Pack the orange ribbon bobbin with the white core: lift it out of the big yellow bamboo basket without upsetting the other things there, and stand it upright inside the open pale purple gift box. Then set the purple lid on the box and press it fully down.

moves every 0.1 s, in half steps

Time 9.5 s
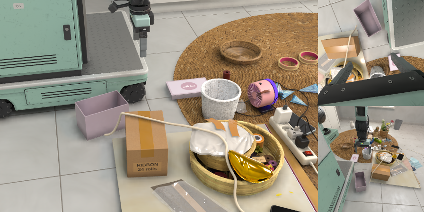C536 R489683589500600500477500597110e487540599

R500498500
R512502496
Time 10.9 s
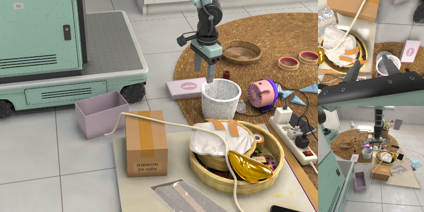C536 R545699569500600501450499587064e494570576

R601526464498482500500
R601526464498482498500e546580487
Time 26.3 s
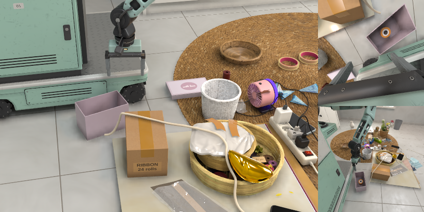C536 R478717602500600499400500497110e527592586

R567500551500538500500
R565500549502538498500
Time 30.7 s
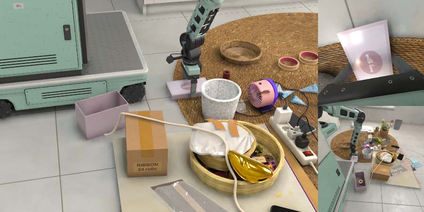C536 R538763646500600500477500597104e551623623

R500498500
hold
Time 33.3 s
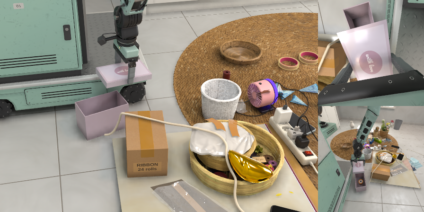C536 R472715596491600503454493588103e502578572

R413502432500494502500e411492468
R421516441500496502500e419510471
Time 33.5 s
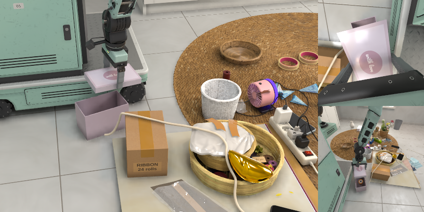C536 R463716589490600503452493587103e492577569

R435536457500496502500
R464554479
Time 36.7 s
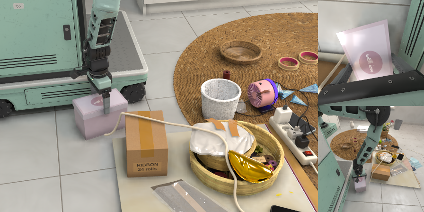C536 R453741586500600500451500587105e472603561

R500502500502500498500
R500506500502500498500
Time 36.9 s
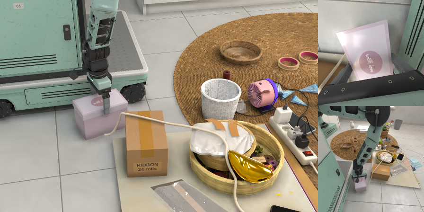C536 R453741586501600501451500587105e471603561

R500506500
R500508502
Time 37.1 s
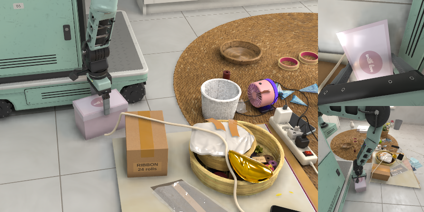C536 R453742586501600501451500587104e470603561

R500510502
R500512500
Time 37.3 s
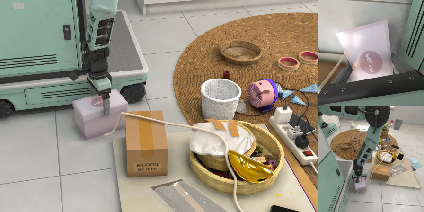C536 R453742586501600501451500587104e470604561

R500514500
hold
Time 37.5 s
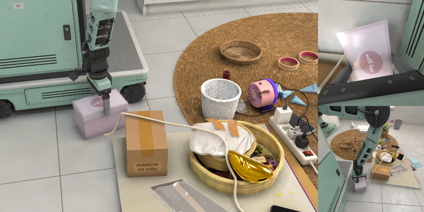C536 R453742586501600501451500587104e470604561

hold
R500508502
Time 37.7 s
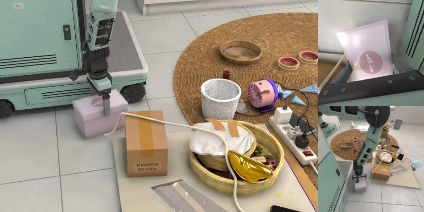C536 R453742586501600501451500587104e470604561

R500502502
R500496502
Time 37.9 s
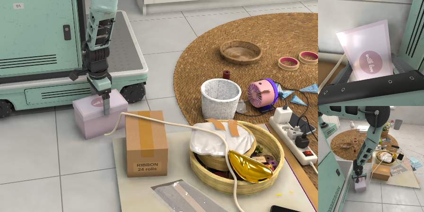C536 R453742586501600501451500587104e470604561

R500492502
R500492500
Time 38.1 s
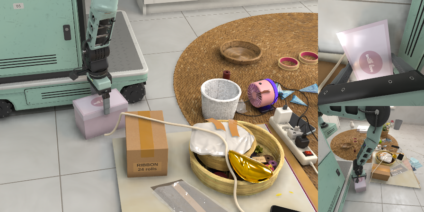C536 R453741586501600501451500587104e471603561

hold
R500496500
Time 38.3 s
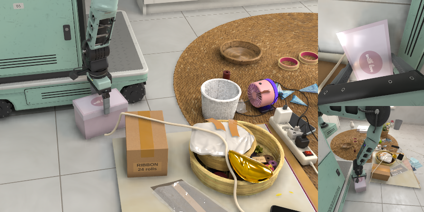C536 R453741586501600501451500587104e471603561

hold
hold
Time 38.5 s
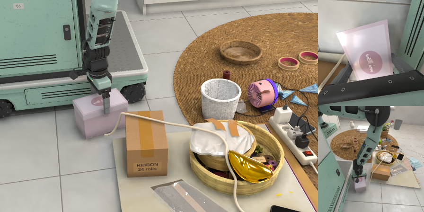C536 R453741586501600501451500587104e471603561

R500504500
R498508500500500500510
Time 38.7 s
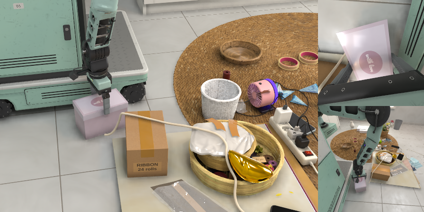C536 R453742586501600501451500587104e471603561

R500506500
hold
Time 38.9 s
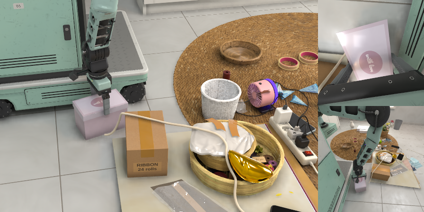C536 R453742586501600501451500587105e471604561

R500502500
R500498500
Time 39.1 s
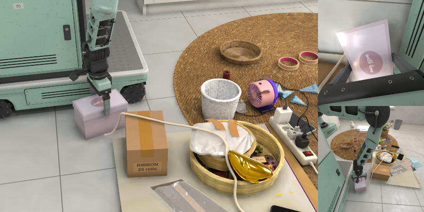C536 R453742586501600501451500587110e471604561

R500482500
R500466500
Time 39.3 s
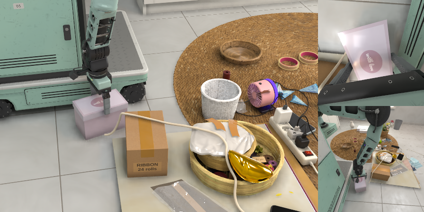C536 R453740586501600501451500587110e471603561

R500452500
R500442500498500500500
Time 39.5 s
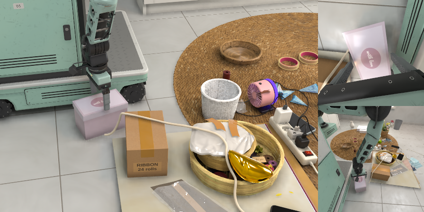C536 R453735586501600500451500587110e471598561

R500436500e498434504
R498434500500500502500e496434508
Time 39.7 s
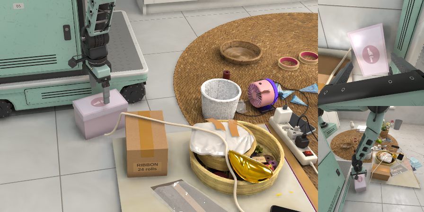C536 R453728586501600500451500587110e471591562

R498446500
R500464500
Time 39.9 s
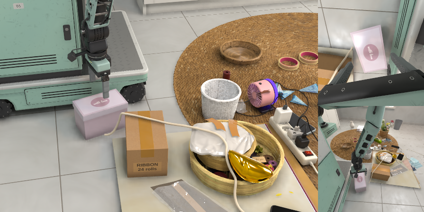C536 R453723586500600500451500587110e471585563

R500480500
hold
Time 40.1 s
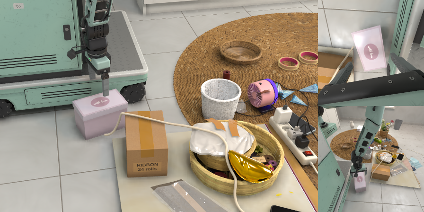C536 R453721586500600500451500587110e471582563

hold
hold
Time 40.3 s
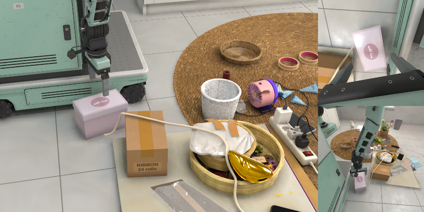C536 R453721586500600500451500587110e471582563

hold
hold
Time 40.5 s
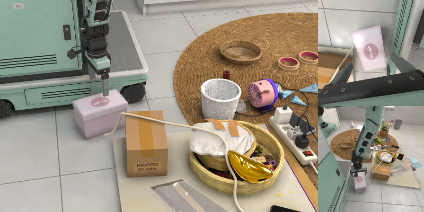C536 R453721586500600500451500587110e471582563

hold
hold
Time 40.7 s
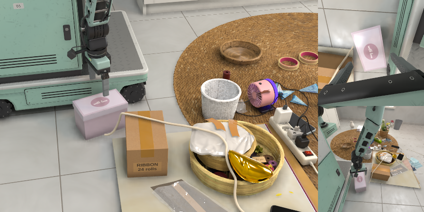C536 R453721586500600500451500587110e471582563

hold
hold
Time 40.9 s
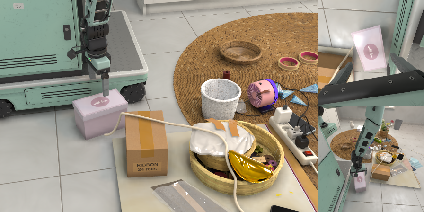C536 R453721586500600500451500587110e471582563

hold
hold
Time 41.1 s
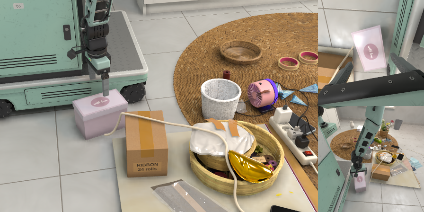C536 R453721586500600500451500587110e471582563

hold
hold
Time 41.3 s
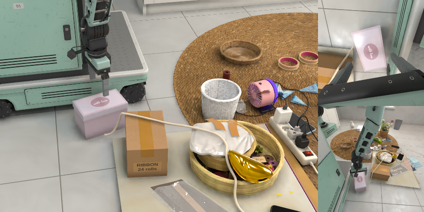C536 R453721586500600500451500587110e471582563

hold
hold
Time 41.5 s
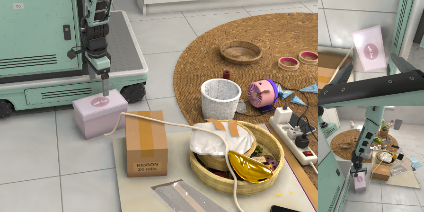C536 R453721586500600500451500587110e471582563

done
